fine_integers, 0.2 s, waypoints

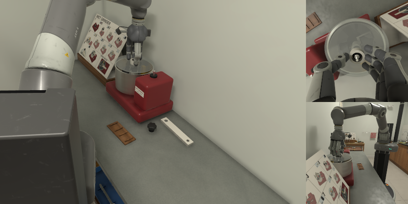R 679 -303 240, 2 0 -100, 100 0 2, 44, tips 0 -34 176, 30 28 178, 0 33 179, -30 28 178. Base. Camera -336 -137 691, 79 -23 -57, -20 -97 12
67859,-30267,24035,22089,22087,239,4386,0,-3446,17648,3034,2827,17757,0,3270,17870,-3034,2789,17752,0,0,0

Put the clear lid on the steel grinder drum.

67859,-30267,23235,22002,22084,407,2868,0,-3011,17508,3034,2865,17753,0,2701,17750,-3034,2763,17808,-4,0,0
